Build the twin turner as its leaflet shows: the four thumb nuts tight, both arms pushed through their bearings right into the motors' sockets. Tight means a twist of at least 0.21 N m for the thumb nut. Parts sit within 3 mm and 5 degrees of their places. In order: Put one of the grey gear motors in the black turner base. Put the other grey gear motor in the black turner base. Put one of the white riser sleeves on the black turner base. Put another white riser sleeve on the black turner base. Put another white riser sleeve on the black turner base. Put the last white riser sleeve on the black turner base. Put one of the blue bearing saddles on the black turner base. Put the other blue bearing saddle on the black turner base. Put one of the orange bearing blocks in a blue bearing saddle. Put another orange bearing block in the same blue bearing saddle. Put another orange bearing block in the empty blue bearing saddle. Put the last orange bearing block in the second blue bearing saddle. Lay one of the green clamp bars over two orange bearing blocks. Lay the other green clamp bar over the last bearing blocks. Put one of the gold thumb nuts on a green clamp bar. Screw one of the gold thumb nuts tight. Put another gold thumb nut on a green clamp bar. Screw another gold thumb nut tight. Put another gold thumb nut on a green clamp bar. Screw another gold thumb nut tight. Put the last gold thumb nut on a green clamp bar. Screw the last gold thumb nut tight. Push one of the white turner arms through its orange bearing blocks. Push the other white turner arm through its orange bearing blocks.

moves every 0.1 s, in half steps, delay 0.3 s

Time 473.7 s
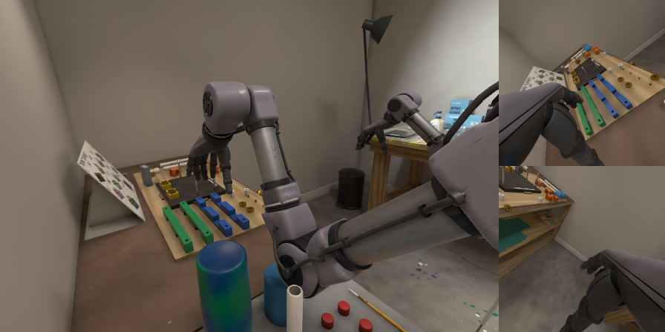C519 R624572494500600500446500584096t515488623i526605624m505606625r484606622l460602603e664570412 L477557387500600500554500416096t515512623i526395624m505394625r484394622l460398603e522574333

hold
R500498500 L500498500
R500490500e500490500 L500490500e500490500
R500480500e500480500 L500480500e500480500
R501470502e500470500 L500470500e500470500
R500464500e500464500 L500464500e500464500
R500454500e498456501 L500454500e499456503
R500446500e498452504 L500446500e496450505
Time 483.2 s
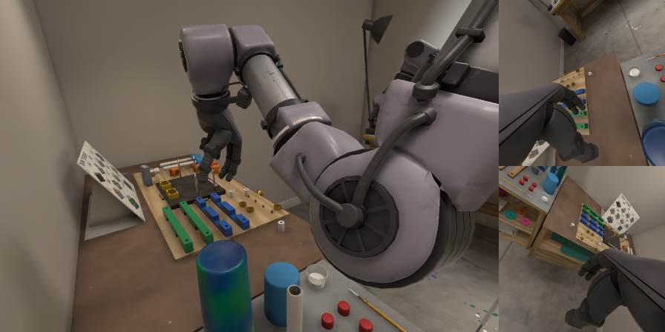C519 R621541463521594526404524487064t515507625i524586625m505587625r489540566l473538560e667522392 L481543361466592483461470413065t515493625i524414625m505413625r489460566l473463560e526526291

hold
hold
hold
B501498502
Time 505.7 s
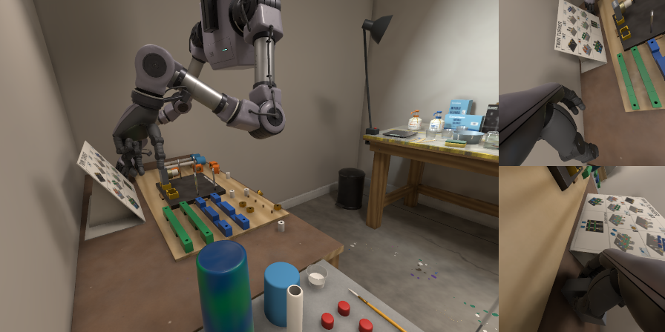C519 R327610544450586489522500402022t515529624i522566625m505566625r489540561l473537555e408519575 L440543379517592466587470460065t515493625i524414625m505413625r489460566l473463560e510526423

R532470505500524500500r500501498l500501498
R541488503498534501500t503524492i499488497m500488495
R538496503498538501500t503527490i499486496m500486494r500501499l500501499
R530496501498538501500t503530488i499484495m500485493r500501499l500501499
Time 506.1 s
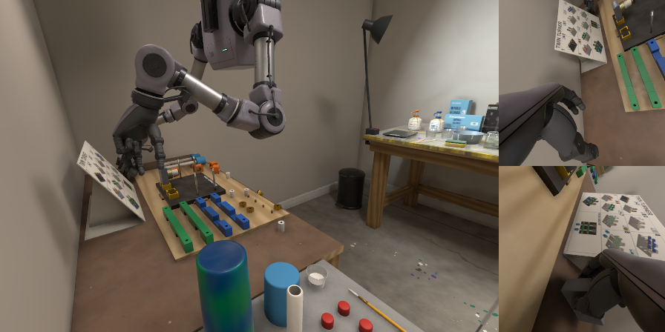C519 R328604545451587492517501401022t515529624i522566625m505566625r488541557l473538553e415521582 L440543379517593466587470460065t515493625i524414625m505413625r489460566l473463560e510526423

R527496501501538502500
R534498503501538502500
R534500503500538500500
R537500504500538500500
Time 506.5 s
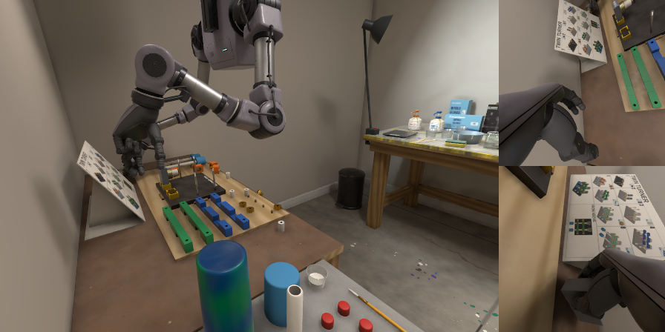C519 R336602546450587504491500400022t515529624i522566625m505566625r488542556l472540551e430524587 L440543379517593466587470460065t515493625i524414625m505413625r489460566l473463560e510526423

R537500504501538502500
R537500504501538502500
R537500504499538503500
R534500503501538502500
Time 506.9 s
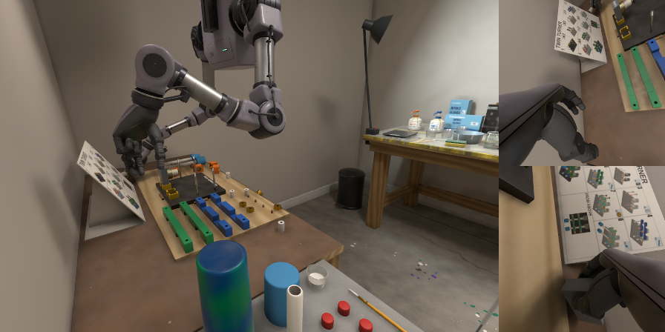C519 R343602547454587518464500407022t515529624i522566625m505566625r488543555l472540551e443528585 L440543379517592466587470460065t515493625i524414625m505413625r489460566l473463560e510526423

R531502503500538500500
R526500502500538500500
R524500503501538502500
R524500503501536502500
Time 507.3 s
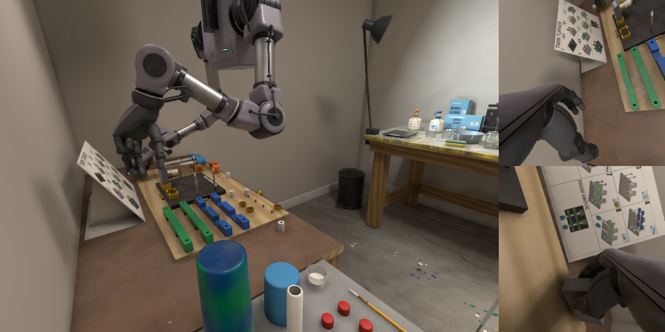C519 R352602549461587531437500422022t515529624i522566625m505566625r488543555l472540551e454530580 L440543379517592466587470460065t515493625i524414625m505413625r489460566l473463560e510526423

R525500505501528502500
R523498506501518502500
R526500506500510500500
R521500502
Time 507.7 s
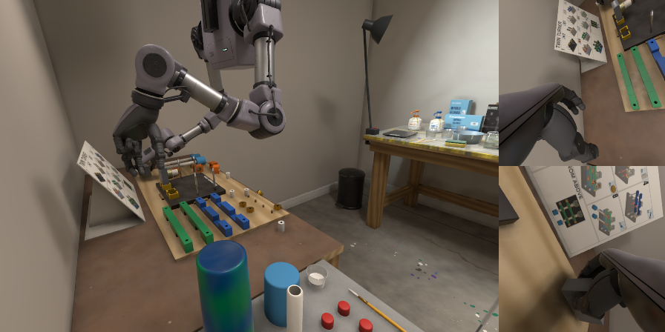C519 R358602549471587540419500441022t515529624i522566625m505566625r488543555l472540551e459531575 L440543379517592466587470460065t515493625i524414625m505413625r489460566l473463560e510526423

R511500502
hold
hold
hold
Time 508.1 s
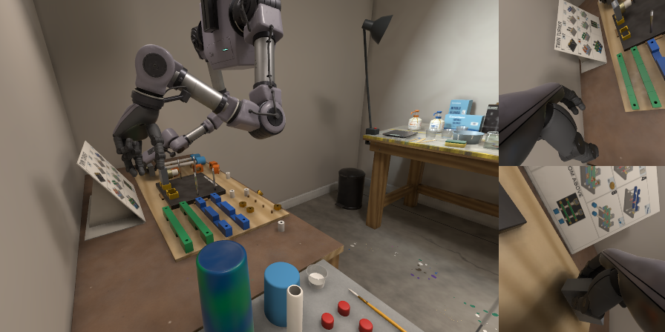C519 R363603550473587542416500446022t515529624i522566625m505566625r488543555l472540551e463531574 L440543379517592466587470460065t515493625i524414625m505413625r489460566l473463560e510526423

hold
hold
Rt505529489m500484493
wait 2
R498504501506496505500
R501512502510494508500
R503514501510494508500
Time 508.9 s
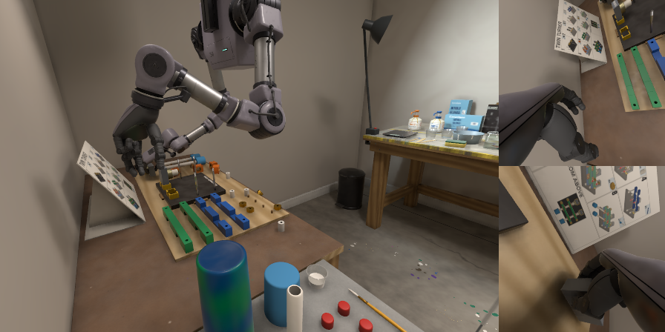C519 R363603550473587542416500446022t515529624i522566625m505565625r488543555l472540551e464530574 L440543379517592466587470460065t515493625i524414625m505413625r489460566l473463560e510526423

R502512499509494506500
R500512500
R500512500t502522492i499488496m500489495
Rt501508498i500496499m500496498
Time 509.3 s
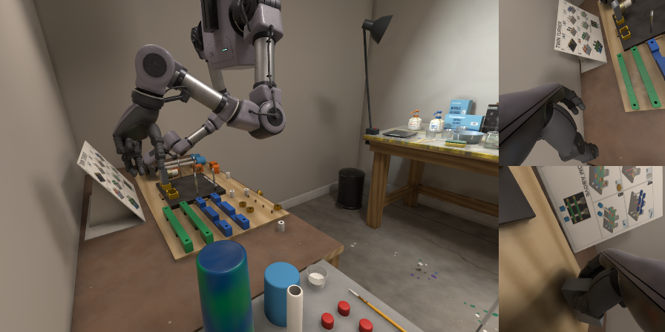C519 R363604551469584545417500444022t516529624i522566625m505565625r488543555l472540551e464531574 L440543379517592466587470460065t515493625i524414625m505413625r489460566l473463560e510526423

Rt500499500i500501500m500501500
hold
Ri500501500m500501500
Rt500500499i500501500
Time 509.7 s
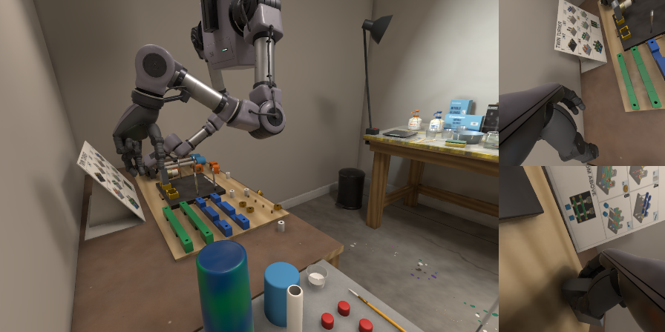C519 R362607551467582547418500442023t516528624i522567625m505566625r488543555l472540551e463531573 L440543379517592466587470460065t515493625i524414625m505413625r489460566l473463560e510526423

Rt500498500i500503500m500503500
Rt500494500i500505500m500505500r500499503l500499502
Rr500499505l500499504
R502498499t499497500i500501500r500499505l500499504
R504480492r500499506l500499505
R506454481t500499500i500500501m500501500r500499505l500499504
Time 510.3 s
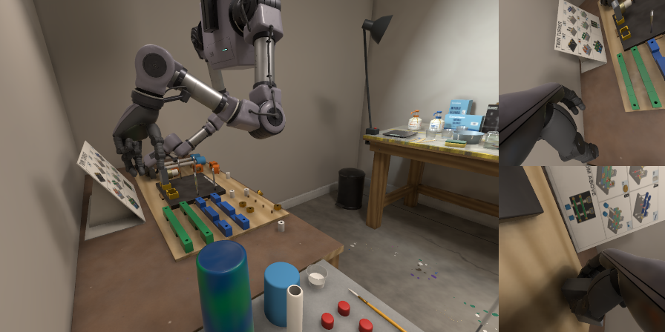C519 R363607551467582547418500442033t516523624i523572625m505571626r488542557l472539552e463531573 L440543379517592466587470460065t515493625i524414625m505413625r489460566l473463560e510526423

R504450478491500494500i500501500r500499504l500499504
R499466481481502486500m500501500
R495478486472502480500t500499500r500500501
R494484485469500480500i500501500r500500501
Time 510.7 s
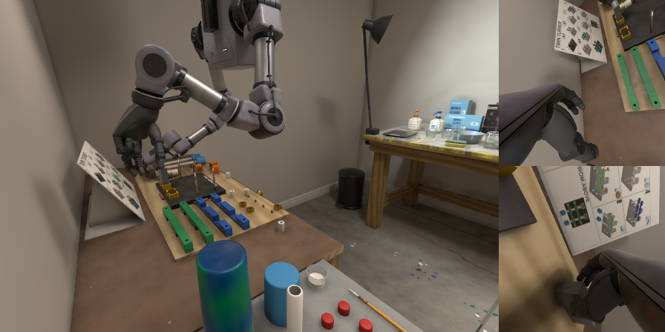C519 R364601548467582546418499442037t515521624i523573626m505573626r489541564l473538557e465531573 L440543379517592466587470460065t515493625i524414625m505413625r489460566l473463560e510526423

R493486483468500478500
R494488480468500478500
R492488478468502478500
R492488481467502477500
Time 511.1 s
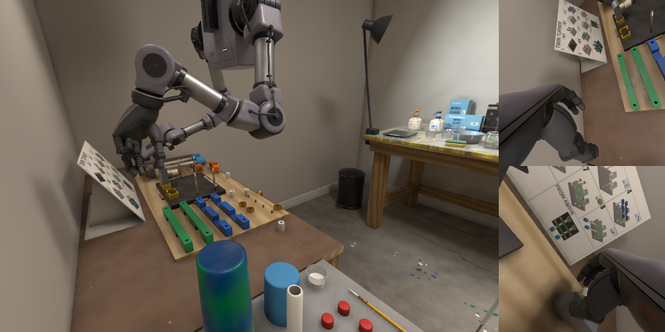C519 R363597545477592531418499443038t515520624i523573625m505574626r489540566l473538559e464530576 L440543379517592466587470460065t515493625i524414625m505413625r489460566l473463560e510526423

R491488480467500477500
R492490481468500478500
R494490480468502478500
R493490483468502478500
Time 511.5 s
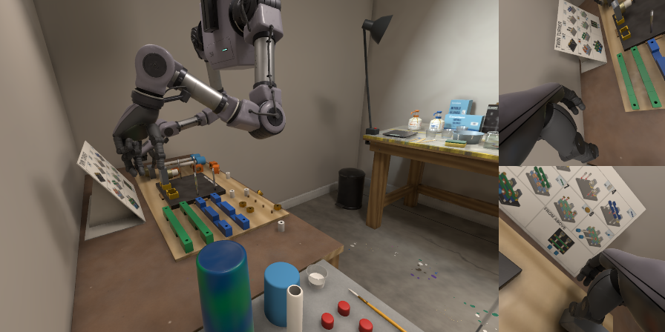C519 R362594539494600506417499444039t515520624i523574625m505574626r489540566l473538559e457529582 L440543379517592466587470460065t515493625i524414625m505413625r489460566l473463560e510526423

R492490481468500478500
R492492481468500478500
R492494481468502478500
R493494483467502477500
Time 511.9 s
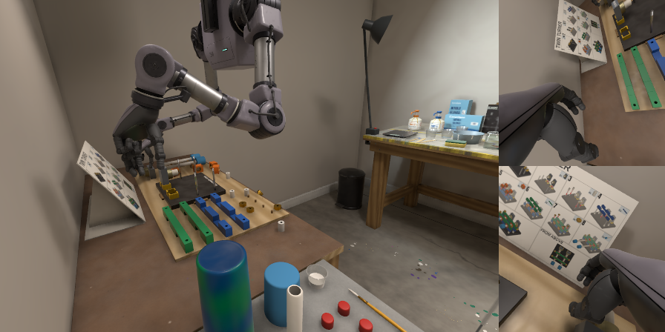C519 R361592534510598483417499444039t515520624i523574625m505574626r489540566l473538559e449526589 L440543379517592466587470460065t515493625i524414625m505413625r489460566l473463560e510526423

R493494483468502478500
R492492481468502478500
R494494480468500478500
R492494481468500478500
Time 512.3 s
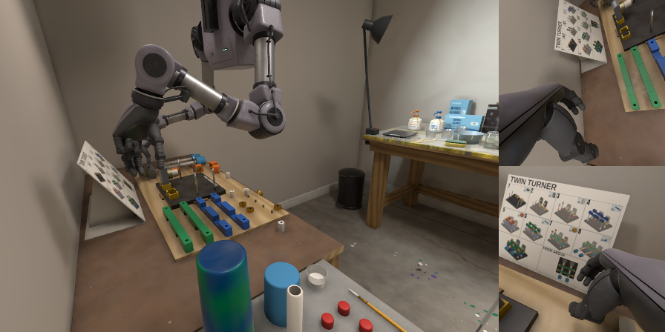C519 R361591530523590464416499445039t515520624i523574625m505574626r489540566l473538559e440523594 L440543379517592466587470460065t515493625i524414625m505413625r489460566l473463560e510526423

R494494480468502478500
R494494480468502478500
R495496482472500480500
R494496485474500484500
